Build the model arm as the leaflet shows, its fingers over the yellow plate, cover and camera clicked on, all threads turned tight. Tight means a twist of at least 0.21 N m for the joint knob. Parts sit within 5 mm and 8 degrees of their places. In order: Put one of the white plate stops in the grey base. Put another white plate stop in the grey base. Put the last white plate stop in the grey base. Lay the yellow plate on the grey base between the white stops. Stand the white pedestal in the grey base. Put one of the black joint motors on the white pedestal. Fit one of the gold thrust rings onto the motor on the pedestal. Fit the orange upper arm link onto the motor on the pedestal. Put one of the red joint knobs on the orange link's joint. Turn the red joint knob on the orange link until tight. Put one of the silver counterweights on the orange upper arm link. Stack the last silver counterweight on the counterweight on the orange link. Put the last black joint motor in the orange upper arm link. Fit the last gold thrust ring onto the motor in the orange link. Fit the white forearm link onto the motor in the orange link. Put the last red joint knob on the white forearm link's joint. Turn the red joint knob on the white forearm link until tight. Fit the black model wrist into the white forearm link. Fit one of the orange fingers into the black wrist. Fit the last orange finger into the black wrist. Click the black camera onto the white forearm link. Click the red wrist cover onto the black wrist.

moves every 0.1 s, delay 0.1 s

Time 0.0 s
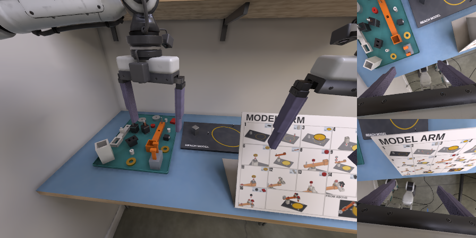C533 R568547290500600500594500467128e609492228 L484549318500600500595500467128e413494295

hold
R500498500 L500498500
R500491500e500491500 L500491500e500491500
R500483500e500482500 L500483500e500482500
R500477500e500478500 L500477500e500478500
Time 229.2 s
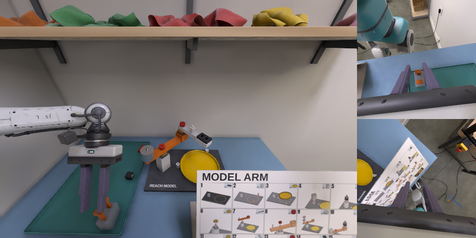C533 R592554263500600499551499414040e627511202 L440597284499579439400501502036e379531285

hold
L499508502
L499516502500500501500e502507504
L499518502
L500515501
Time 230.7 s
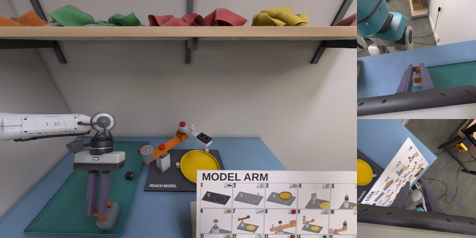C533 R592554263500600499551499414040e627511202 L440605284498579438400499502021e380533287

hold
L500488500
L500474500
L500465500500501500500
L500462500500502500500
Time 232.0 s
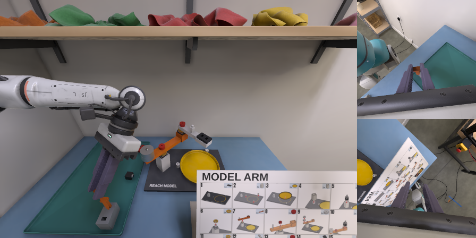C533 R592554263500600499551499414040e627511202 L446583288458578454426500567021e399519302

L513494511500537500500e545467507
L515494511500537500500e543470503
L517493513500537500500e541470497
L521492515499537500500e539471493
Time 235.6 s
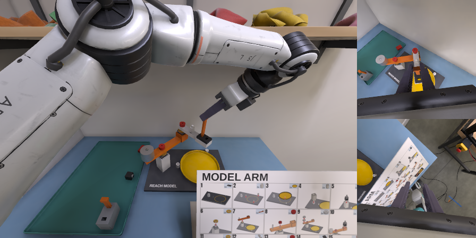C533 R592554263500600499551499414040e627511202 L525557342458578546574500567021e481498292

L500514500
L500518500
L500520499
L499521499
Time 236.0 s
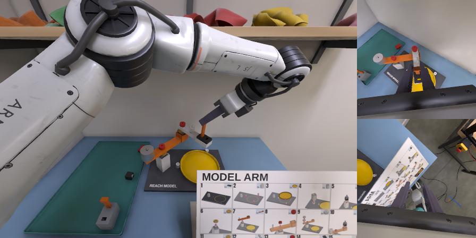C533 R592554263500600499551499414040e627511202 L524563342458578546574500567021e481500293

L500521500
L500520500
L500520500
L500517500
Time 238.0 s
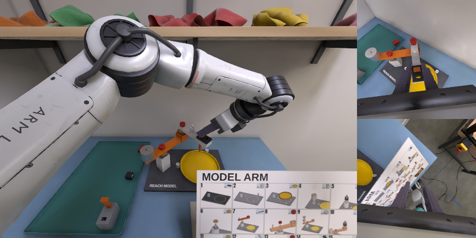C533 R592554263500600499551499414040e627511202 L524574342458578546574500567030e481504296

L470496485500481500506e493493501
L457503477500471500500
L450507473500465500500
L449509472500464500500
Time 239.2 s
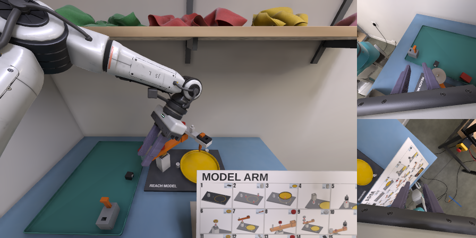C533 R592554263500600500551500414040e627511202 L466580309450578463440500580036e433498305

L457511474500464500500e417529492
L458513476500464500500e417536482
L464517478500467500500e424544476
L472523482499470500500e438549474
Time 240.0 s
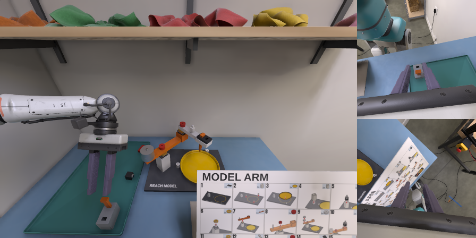C533 R592554263500600500551500414040e627511202 L441595293497579438400500505036e384527290

hold
hold
hold
L501508501
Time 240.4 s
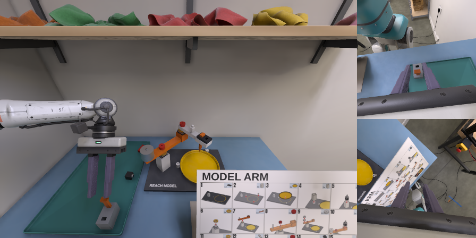C533 R592553263500600499551499414040e627511202 L440597293499579438400500502036e382528290

L501515501501501499500
L500517501
L500515500
L500509500500500500500
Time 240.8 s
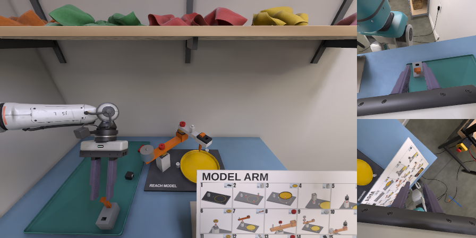C533 R592553263500600499551499414040e627511202 L440602293499579439400500503036e383530291

hold
hold
L500500500500500500464
hold
hold
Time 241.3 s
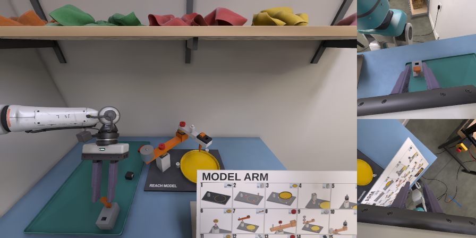C533 R592553263500600499551499414040e627511202 L440604293499579439400500503036e383530291

hold
hold
hold
L500488500
L500474500
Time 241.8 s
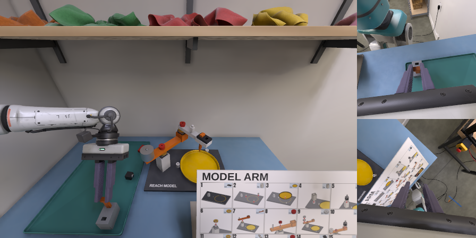C533 R592553263500600499551499414040e627511202 L440604293498579438400500503021e383530291

L500465500
L500463500500501500500
L503471502499506500500
L508482504499513500500
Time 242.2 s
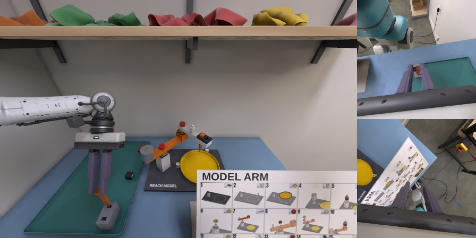C533 R592553263500600499551499414040e627511202 L440590293499579439400501503021e382528289

L517489508499524501500
L524493511500533500500
L527495514500537500500
L527496515500537500500e558482528
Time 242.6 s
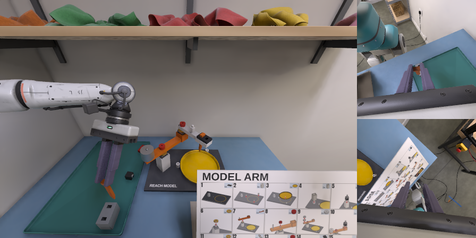C533 R592553263500600499551499414040e627511202 L447584296477579443407500537021e397520301

L528496515500537499500e558475518
L528495516500538499500e559471509
L529494517500538500500e557474503
L530494518500537500500e554475497
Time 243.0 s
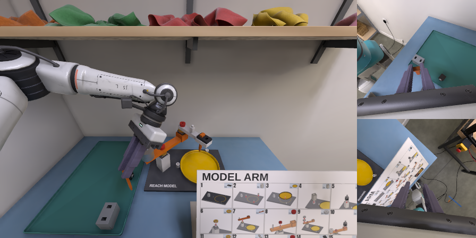C533 R592554263500600499551499414040e627511202 L460582303449578464444501583021e424510309

L533492519500537499500e550475491
L537489520500538499500e545480488
L541485522500537500500e542480484
L545480523500535500500e535487487
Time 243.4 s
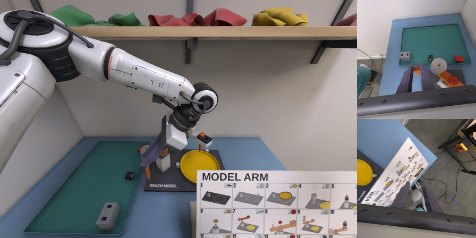C533 R592554263500600499551499414040e627511202 L477578313438578503506501600021e451498304

L546476522500530500500
L545474520500526500500
L544471519500521500500
L543468518501517500500
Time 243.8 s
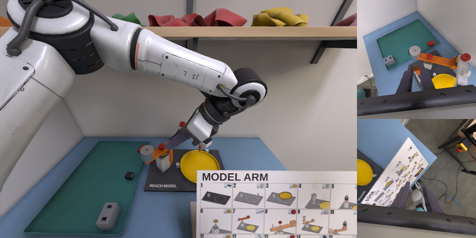C533 R592554263500600499551499414040e627511202 L498567322444578529548502588021e464496299

L543468518501515500500
L542469518500515500500
L541476520500513500500
L537486521501511500500
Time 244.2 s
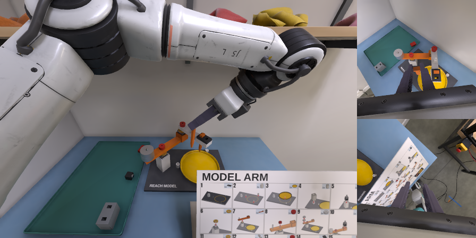C533 R592554263500600499551499414040e627511202 L515554329451578539565502576021e473496295

L529499520501508499500
L520507517501504499500
L510506510
hold
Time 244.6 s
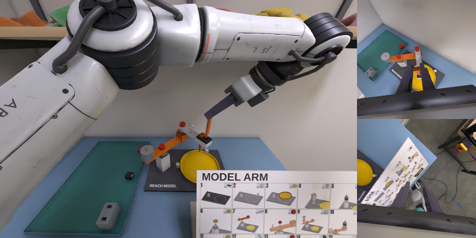C533 R592554263500600499551499414040e627511202 L528552337457578545573502568021e484501291

hold
L499500500
hold
L499502501
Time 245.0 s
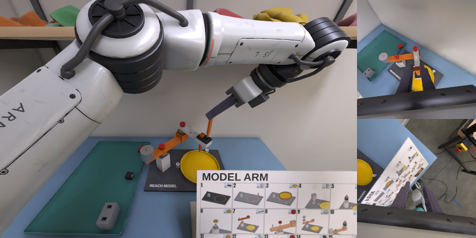C533 R592554263500600500551499414040e627511202 L529553338457578545573501568021e484501291

L498503501500501501500
L499504501
L500504500
L500505500
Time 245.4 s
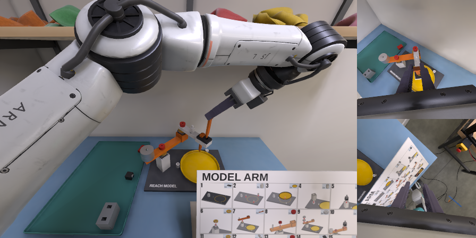C533 R592554263500600499551499414040e627511202 L528554338457578546574502567021e484501292

L500506500
L500506500
L500505500
L500503500
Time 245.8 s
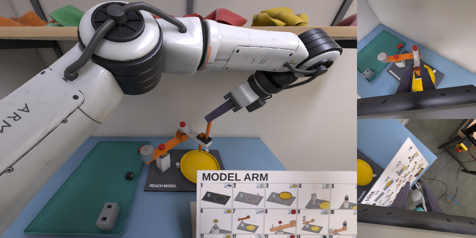C533 R592554263500600499551499414040e627511202 L528556338457578546574502567021e484502292

hold
hold
L499507500
L499514500
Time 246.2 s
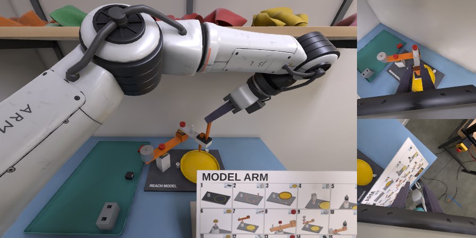C533 R592554263500600499551499414040e627511202 L528557338457578546574502567021e484503293

L500518500
L500520500
L500521500
L500520500499500499500
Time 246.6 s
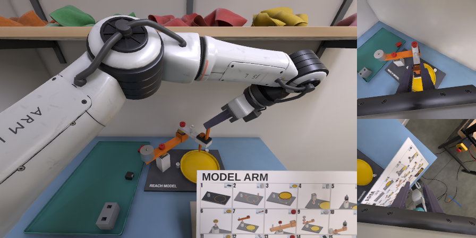C533 R592554263500600499551499414040e627511202 L528564338456578546574502567021e483505295

L499520500
L499520500
L500518500
L500514500
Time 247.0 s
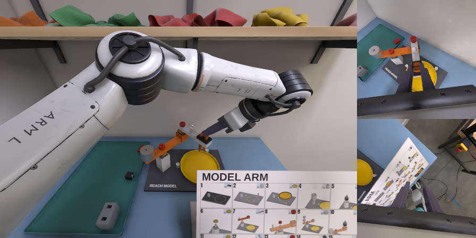C533 R592554263500600500551499414040e627511202 L528574338457578545574502567021e483509297

L500507499
hold
hold
hold
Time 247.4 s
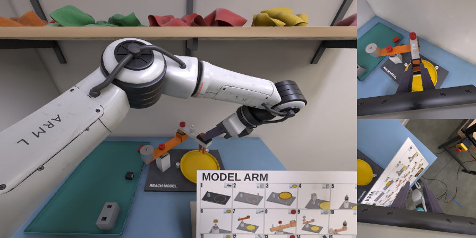C533 R592554263500600499551499414040e627511202 L528577338457578545574502567021e483510298

L500501500500500500510
L500500500500500500509
hold
hold
L500497501
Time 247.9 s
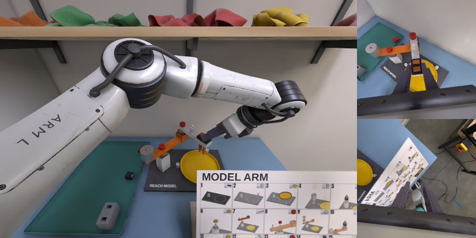C533 R592554263500600499551499414040e627511202 L528577338457578545574502567031e483510298

L500489501
L496482500500496500500
L485480496500488500500
L473485492500480499510
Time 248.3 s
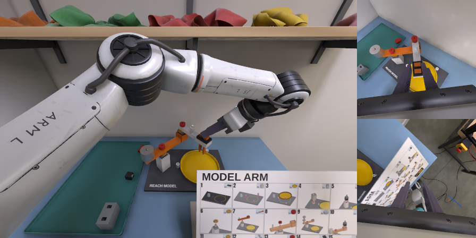C533 R592554263500600499551499414040e627511202 L526572338455578543571502571030e483509297

L461495489499473499500e485490504
L453503488499470499500e480486504
L449508487499469498500e472488509
L448511487499468498500e465494514
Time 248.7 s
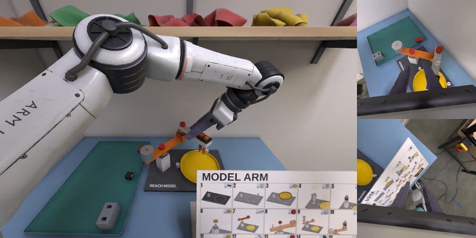C533 R592554263500600499551499414040e627511202 L508570333443580521536501593040e477504299

L448512487499468498500
L449512487500468499500
L450511487500468499500
L451511487500467498500
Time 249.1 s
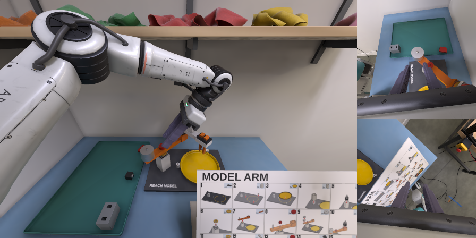C533 R592554263500600500551500414040e627511202 L482576327443582489482501598040e453502306

L453512487500466498500
L456513489500465498500
L463512491501465499500
L470512492502464499500
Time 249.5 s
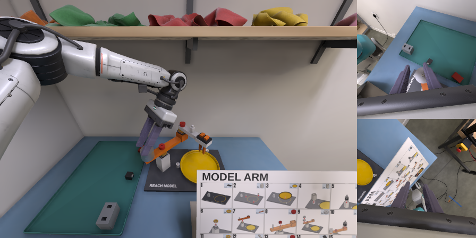C533 R592554263500600500551500414040e627511202 L465581322457583465439501579040e435503308

L476511493502464499500e454513495
L480512496501465499500e454519494
L483514498501465500500e454527493
L487516500502464500500e456526489
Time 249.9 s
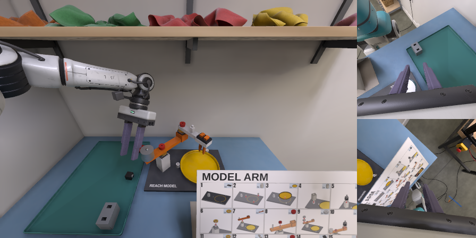C533 R592554263500600500551500414040e627511202 L454587320486585449404501529040e409512305

L490519501502464500500e459526486
L493521503502464501500e463526484
L494523505502464501500e466526482
L495524506502465501500e468527480
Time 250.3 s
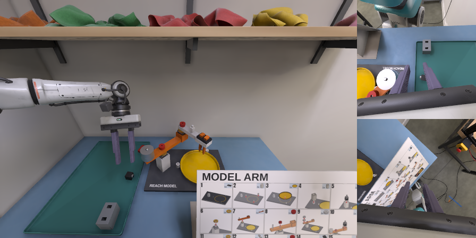C533 R592554263500600500551500414040e627511202 L450595321511586451402500479040e396521300

L496524507502464501500
L495524508502464501500
L495524508502464502500
L494525508502464502500
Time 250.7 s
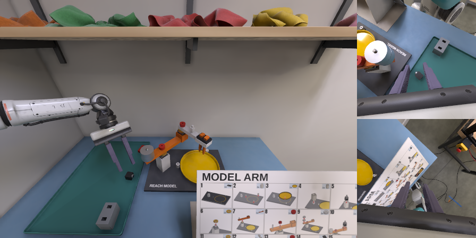C533 R592554263500600499551499414040e627511202 L448607325535588469433500426040e380533287

L493525508501464502500
L493522508501467502500
L495517507501474501500
L497512505500482501500
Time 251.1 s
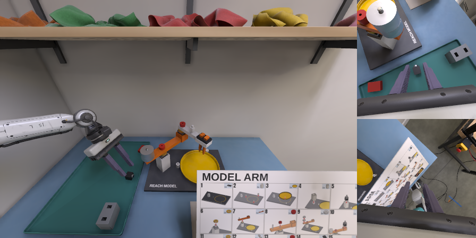C533 R592554263500600499551499414040e627511202 L445617328543590490476500403040e372539276

L498506502
L499501500500498500500
hold
hold
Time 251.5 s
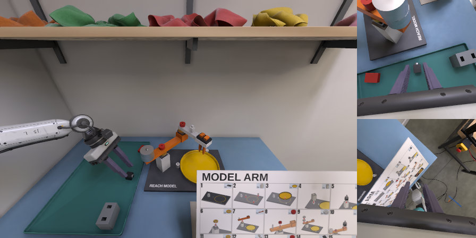C533 R592554263500600499551499414040e627511202 L445619328543590493484500401040e372540275

L500508500500502500500
L499516499
L499517499500501501500
L500515500
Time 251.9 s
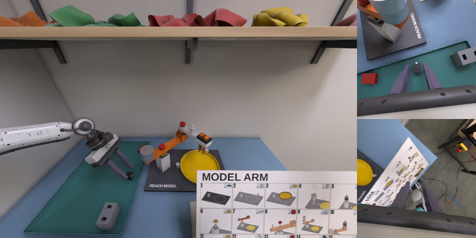C533 R592554263500600499551499414040e627511202 L444623328543590492482500402040e372540276

L500509500
hold
hold
L500499500500500500460
hold
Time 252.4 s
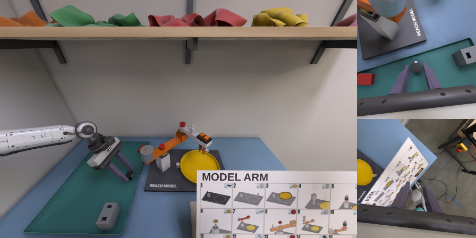C533 R592554263500600500551499414040e627511202 L444626328543590492482500402040e373540277

hold
hold
hold
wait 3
L500490500
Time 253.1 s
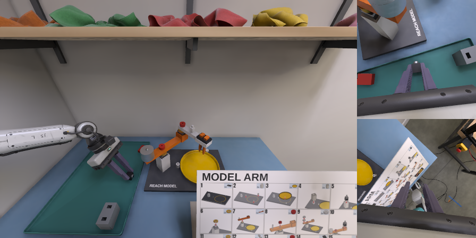C533 R592554263500600499551499414040e627511202 L444626328543590492482500402025e373540277

L502480502501501500500
L510474510501504499500
L520471519500507498500e512492522
L527470526500509498500
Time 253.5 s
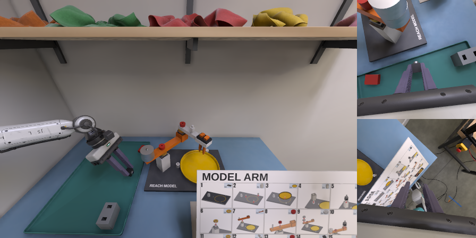C533 R592554263500600500551499414040e627511202 L446619330543590492479501402025e373539278

L531470529501510499500
L534468529502510498500
L535468527502510498500
L536469523501510498500
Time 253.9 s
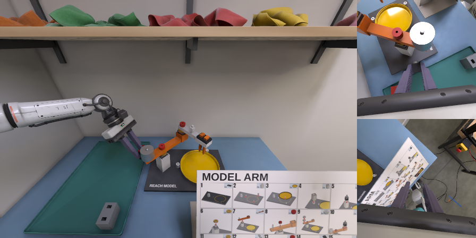C533 R592554263500600500551499414040e627511202 L462603344544589485463503407025e388531297

L538468520501510498500
L540468517501510497500
L541468513501510497500
L542468508501510498500
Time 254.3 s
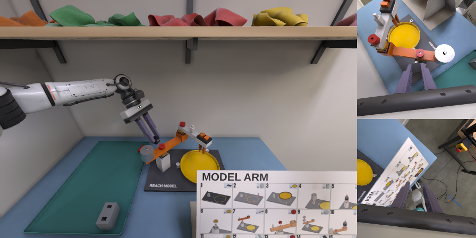C533 R592554263500600500551499414040e627511202 L479588352544587479448505415025e406526308

L543468504501510498500
L544468501501510498500
L544470498501510498500
L544472495501510497500
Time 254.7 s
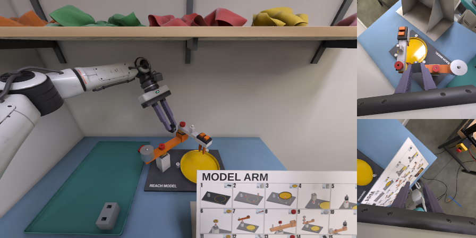C533 R592554263500600499551499414040e627511202 L496576353543586473437507423025e420523313

L542476494500509497500
L532488495500506498500
L521501497500504500500
L510505500500501505500
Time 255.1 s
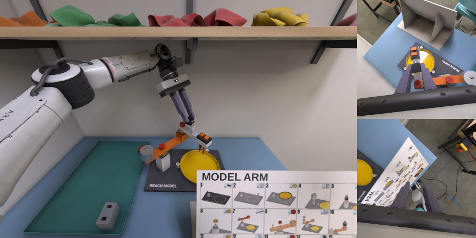C533 R592554263500600499551499414040e627511202 L514566351541585468427510432025e440520315

L504504500500500509500
L502503500501500510500
L501502500501500509500
hold
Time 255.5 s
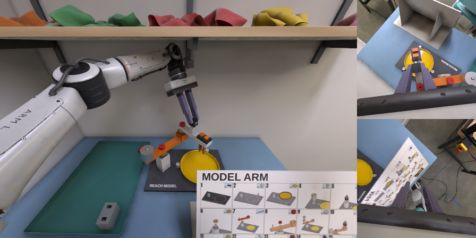C533 R592554263500600499551499414040e627511202 L516568350532589467426502433025e449519314

hold
L499500501500500500500
hold
hold
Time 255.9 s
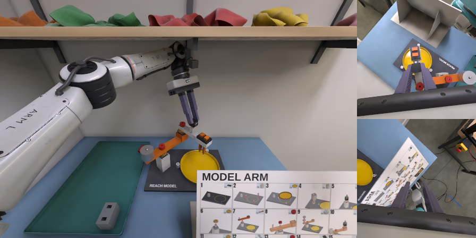C533 R592554263500600499551499414040e627511202 L516568351528591468426499433025e452519314

hold
L499500500
L499501501
L499502501
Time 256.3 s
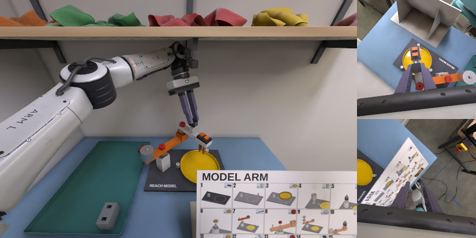C533 R592554263500600499551499414040e627511202 L516568351528591468426499433025e452519314

L500504500
L500505500
L500504500
hold
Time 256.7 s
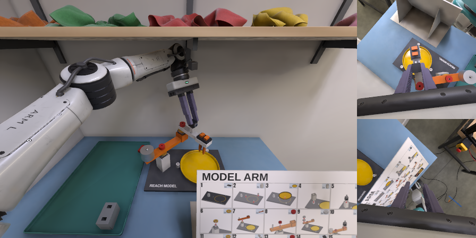C533 R592554263500600500551499414040e627511202 L516570351528591468426499433025e452519314

hold
hold
L501505500
L502510500500499501500
L503511500500499502500
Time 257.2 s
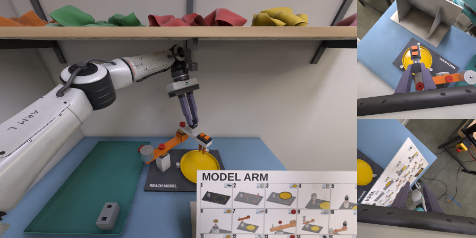C533 R592554263500600500551499414040e627511202 L516571351528591468426499433025e452520314

L503513499500499503500
L503514499500500503500
L503515499500500503500
hold
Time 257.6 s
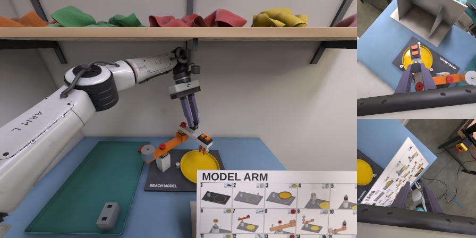C533 R592554263500600500551500414040e627511202 L517572351526591469427498432026e454521314

L501513500
L499508500499500500500
L497502500499501498500
L497501500
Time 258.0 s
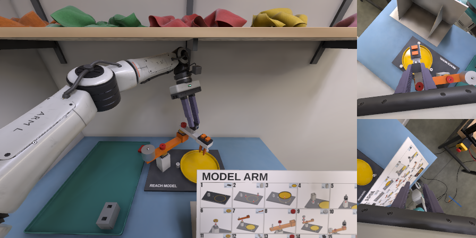C533 R592554263500600500551500414040e627511202 L518572351526592469427497432026e454521314

L498502499
hold
hold
L498501500499501499500
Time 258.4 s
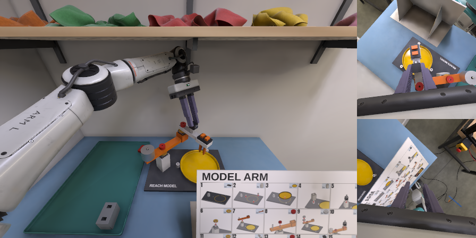C533 R592554263500600500551499414040e627511202 L517572351527591469427498432025e452520314

L497499500
L498498499499501499500
L499497499
L500497499
